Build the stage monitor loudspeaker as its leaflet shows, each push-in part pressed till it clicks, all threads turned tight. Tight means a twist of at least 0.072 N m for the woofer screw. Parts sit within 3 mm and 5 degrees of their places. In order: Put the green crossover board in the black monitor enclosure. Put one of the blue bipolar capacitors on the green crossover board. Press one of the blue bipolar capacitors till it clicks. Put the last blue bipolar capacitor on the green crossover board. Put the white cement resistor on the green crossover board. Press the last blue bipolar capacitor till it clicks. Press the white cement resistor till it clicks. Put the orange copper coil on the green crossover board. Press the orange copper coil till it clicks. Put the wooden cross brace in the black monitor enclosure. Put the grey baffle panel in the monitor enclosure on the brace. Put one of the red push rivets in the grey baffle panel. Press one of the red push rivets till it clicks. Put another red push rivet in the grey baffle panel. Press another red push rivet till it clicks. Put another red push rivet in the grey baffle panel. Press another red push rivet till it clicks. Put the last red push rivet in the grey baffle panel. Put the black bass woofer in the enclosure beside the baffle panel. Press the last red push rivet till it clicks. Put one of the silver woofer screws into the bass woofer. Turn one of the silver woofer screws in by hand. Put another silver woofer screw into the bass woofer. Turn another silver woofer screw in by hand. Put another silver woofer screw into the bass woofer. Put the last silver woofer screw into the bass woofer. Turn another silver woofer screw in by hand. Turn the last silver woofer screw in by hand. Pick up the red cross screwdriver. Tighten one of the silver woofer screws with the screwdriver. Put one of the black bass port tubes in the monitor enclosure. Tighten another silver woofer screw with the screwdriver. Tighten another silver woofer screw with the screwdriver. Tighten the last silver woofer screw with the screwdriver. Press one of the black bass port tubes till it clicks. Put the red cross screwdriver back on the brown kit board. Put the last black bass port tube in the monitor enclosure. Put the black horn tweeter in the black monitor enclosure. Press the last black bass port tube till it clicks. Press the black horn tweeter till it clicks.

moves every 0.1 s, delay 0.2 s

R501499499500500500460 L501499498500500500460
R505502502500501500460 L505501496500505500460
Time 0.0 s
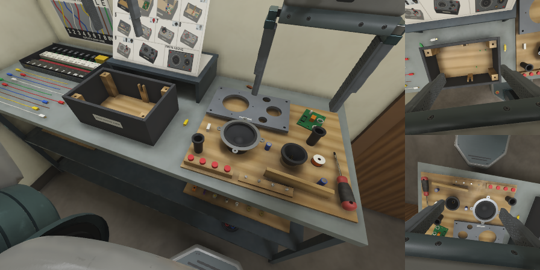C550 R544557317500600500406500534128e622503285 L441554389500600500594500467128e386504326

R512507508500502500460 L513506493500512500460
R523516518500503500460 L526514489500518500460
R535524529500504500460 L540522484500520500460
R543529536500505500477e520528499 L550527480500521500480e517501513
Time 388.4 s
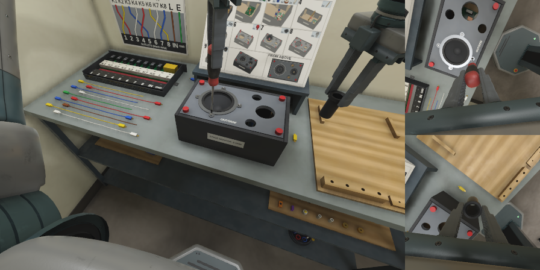C550 R587576342500600500519500402040e633499271 L508557351500600500530500405028e424496342

L500498500500432500500
L500499500500432500500e506477484
L499499500500432500500
L499499499500432500500e508476481
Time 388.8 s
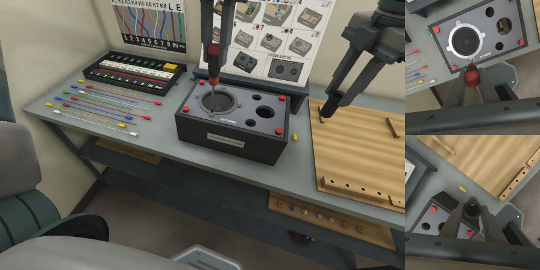C550 R587576343500600500519500402040e633499271 L509557352500600500590500457028e425488336

L499499499500432500500
L499499499500433500500e511476479
L499499499500441500500
L499501500501462500500e507491492
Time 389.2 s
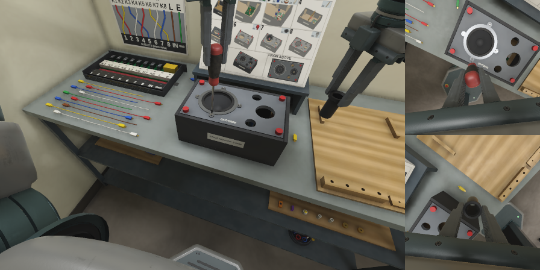C550 R587576343500600500519500402040e633499271 L508557352500600499592500538028e427480329

L499503499
L499505500e499510510
L499504499e499511511
L499503499500500500500
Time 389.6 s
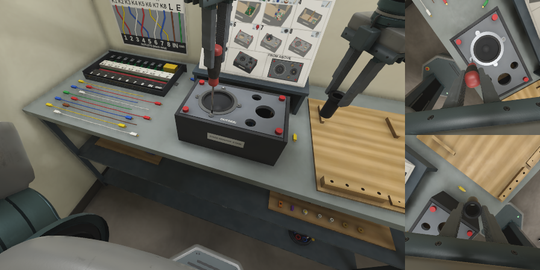C550 R587576343500600500520500402040e633499271 L508558352500600500568500574028e428475325

hold
hold
L500502499500522500500
L500502499500543500500
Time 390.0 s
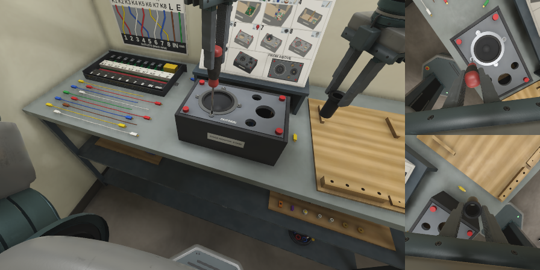C550 R587576343500600500519500402040e633499271 L508558352500600500568500574028e428477327

L500501499500560500500e495523521
L500501499500563499500
L499501499500564499500
L499501499500564500500e497524518
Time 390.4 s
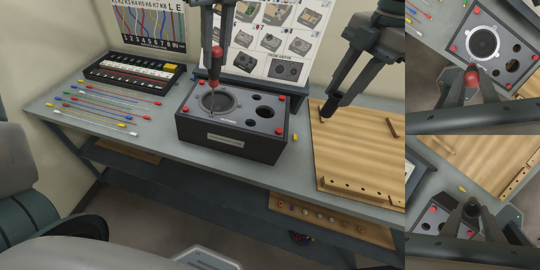C550 R587576343500600500520500402040e633499271 L508558352500600500595500533028e426482331

L499501499500565500500
L500501499500565500500e500522516
L499500498500564500500
L499500499500564500500e500521515
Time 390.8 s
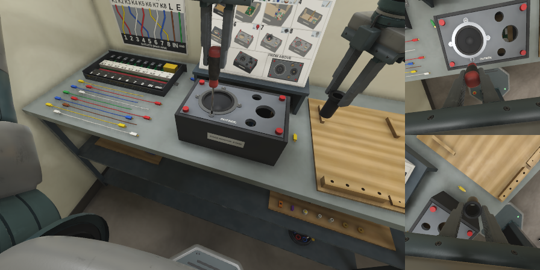C550 R587576343500600500519500402040e633499271 L509558352500600500590500457028e425489337

L499500498500564500500
L499500499500564500500e501521513
L499500498501564500500
L498500499500564500500
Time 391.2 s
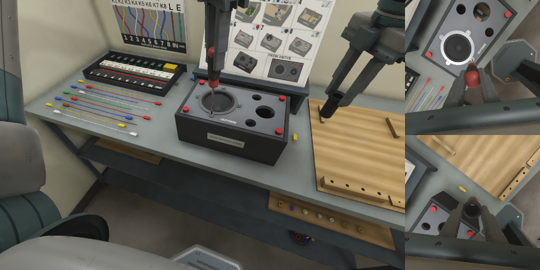C550 R587576343500600500519500402040e633499271 L509558351500600500534500406028e424497342

L498500499501564500500e502520512
L498500499500564500500
L498500499500564500500e503518510
L499500500501563500500
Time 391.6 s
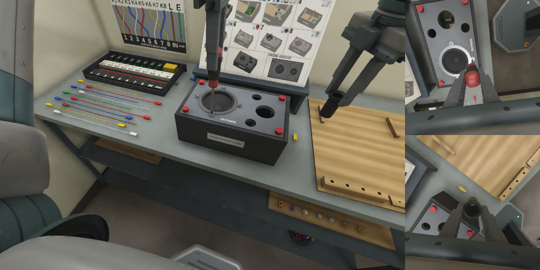C550 R587576343500600500520500402040e633499271 L508558351500600500458500409028e424504346

L499500500500563500500
L499500500501563500500e506518509
L499500500501564500500
L499500500501564500500
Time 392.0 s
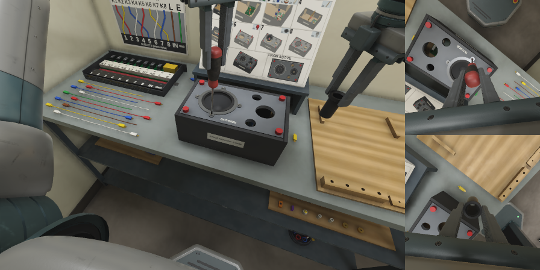C550 R587576343500600500519500402040e633499271 L508558351500600499407500464028e425511350

L499500500501564500500e506517508
L499500500501563500500
L499500500501562500500e502505502
L499500500501559500500e502503501
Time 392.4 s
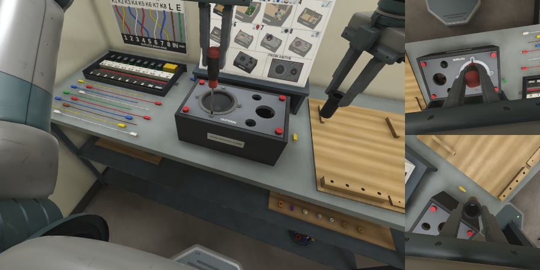C550 R587576343500600500519500402040e633499271 L508558351500600499408500540028e427517353

L499500500501543500500
hold
hold
L500500500501503500500
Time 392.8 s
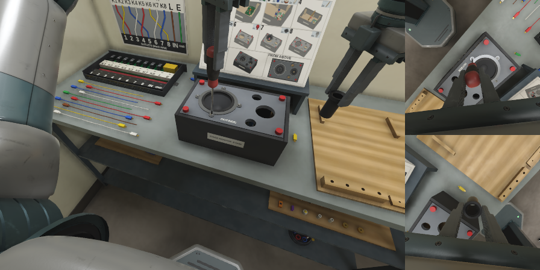C550 R587576343500600500519500402040e633499271 L508558352500600500449501586028e427518353

hold
hold
L500496499501501500500e500494498
L500493499501497500500e498485494
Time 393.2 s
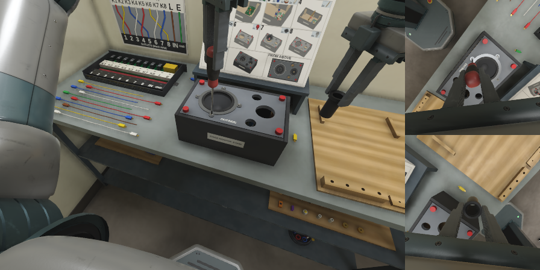C550 R587576343500600500519500402040e633499271 L508558352500600499452501588028e428519353

L499493499501480500500e493467486
L499493498501460500500e492464483
L499497498500445500500e493470485
L499498498500439500500
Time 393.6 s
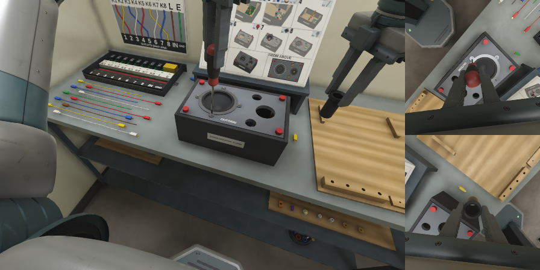C550 R587576342500600500520500402040e633499271 L508557352500600500441500581028e427514351

L500499499500438500500e498483491
L500499499500438500500
L500499498500439500500e499482490
L500498498501439500500
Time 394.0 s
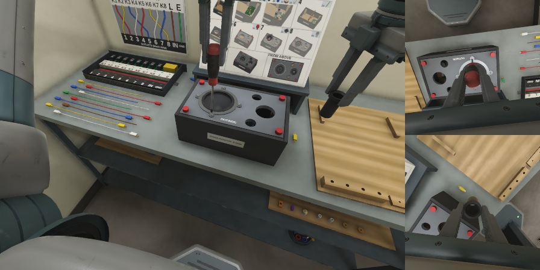C550 R587576343500600500519500402040e633499271 L508557352500600500405500530028e424504346

L500498498501439500500e501481489
L500499498500438500500
L500499499500438500500
L500499499500438500500
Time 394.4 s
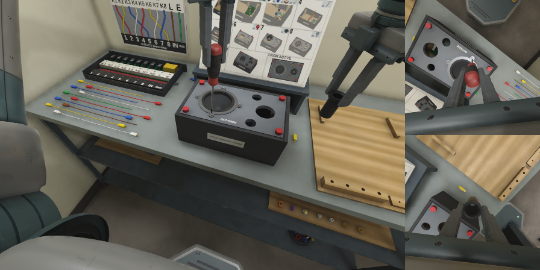C550 R587576342500600500519500402040e633499271 L508557351500600500414500449028e424498343

L500499499500438500500
L501499498500439500500e504483488
L501499499500439500500
L500498499500439500500e506479485
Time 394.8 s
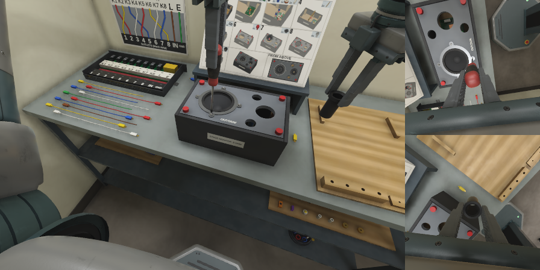C550 R587576343500600500519500402040e633499271 L508557351500600500473500404028e424492339

L500498499500438500500
L500499499500441500500e507479485
L500501500500459500500
L500503500
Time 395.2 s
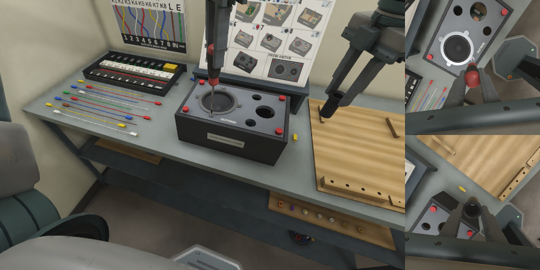C550 R587576343500600500519500402040e633499271 L509557351500600500546500411028e425485334

L499504499500494500500
L499504499500502500500
L499503499500518500500
L499502499500535500500e498515512
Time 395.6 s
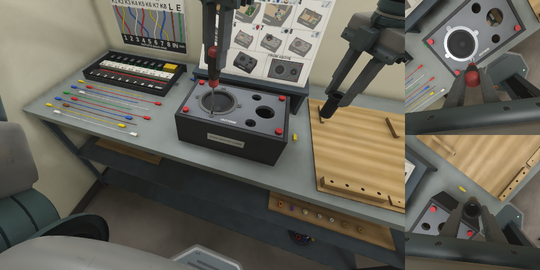C550 R587576343500600500519500402040e633499271 L509558352500600500568500426028e426482331

L499501499500548500500
L499501499500552500500e497519515
L499501499500554500500
L498501498500552500500
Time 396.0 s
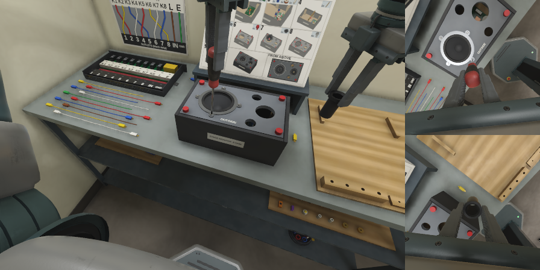C550 R587576343500600500519500402040e633499271 L509558352500600500534500406028e425485334

L498501499501538500500e499514510
hold
L499501499500509500500
hold
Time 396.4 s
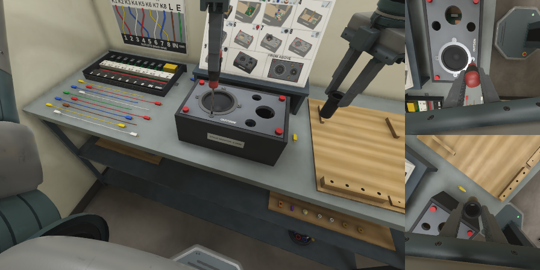C550 R587576343500600500519500402040e633499271 L508559351500600500482500402028e424491338

hold
L499500499500497500500
L499499499500492500500
L499495499500492500500
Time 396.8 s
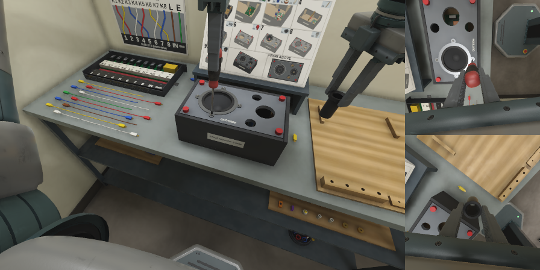C550 R587576343500600500519500402040e633499271 L508558351500600500480500402028e424492339

L499492499
L499491499
hold
hold
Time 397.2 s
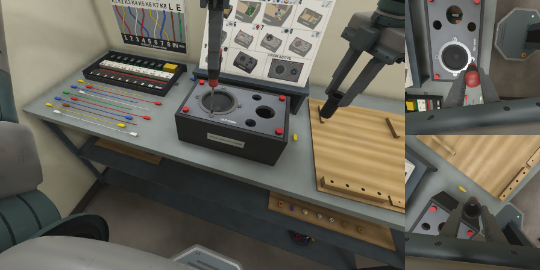C550 R587576343500600500519500402040e633499271 L508557351500600500487500401028e424491338

L500499499
hold
R498499500 L500498499500498500500
R492499505 L497489498500491500500
R483498512 L490481496500484500500e494488489
R469498523 L472482490501479500500e476488483
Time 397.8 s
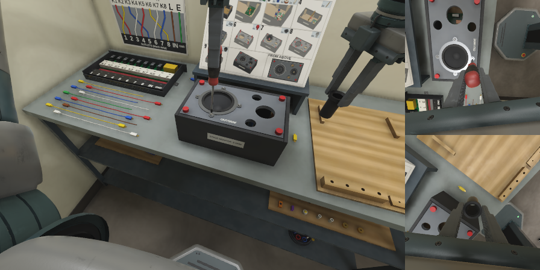C550 R587576343500600500519500402040e633499271 L508556351500600500487500401028e424490338

R457497532 L454489485501477500500e459493480
R448497538 L451496484500476500500e456499481
R445496540501500500500 L459499487499474500500e465500484
R447497541 L477500492499467500500e483495487
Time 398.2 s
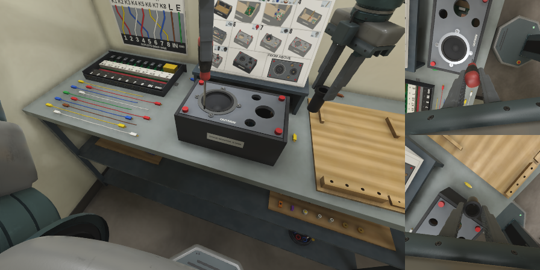C550 R578576350500600499519499402040e624499279 L500551349500600501510501400028e416487332

R450498540 L492499495500459501500e495489488
R451503538 L500498498500453501500e503484487
R455508535 L501499498500451501500
R468515524 L500498499500451500500e503494495
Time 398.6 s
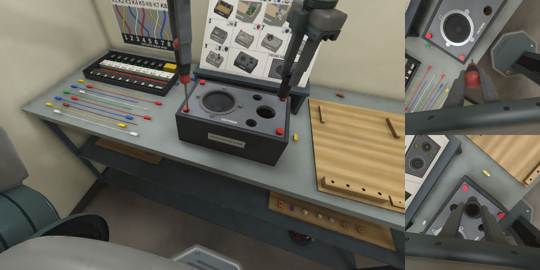C550 R560575364500600499519499402040e608500294 L491551345501600500547500412028e408485326

R484520512 L500499498500454500500
R496516502 L501499499500468500500
L502498498500483500500
R502501498 L502498498
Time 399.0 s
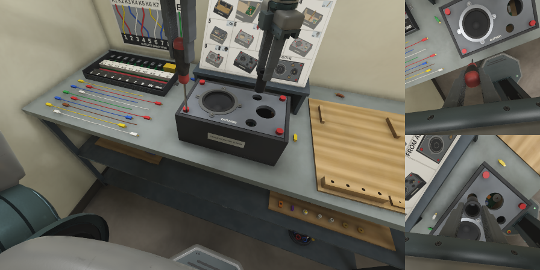C550 R547579374501600500519499402040e594505303 L490551345500600500588500453028e409481323

hold
hold
hold
hold
